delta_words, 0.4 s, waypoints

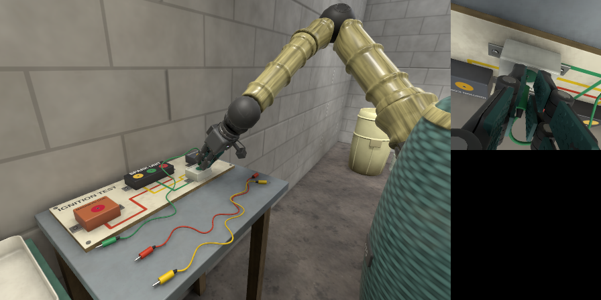R -64 301 678, -50 78 38, -61 -1 -79, 12. Camera 1221, 1 36 93, 100 -2 0

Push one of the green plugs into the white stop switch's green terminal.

R down 4 tipaway 0 close 12
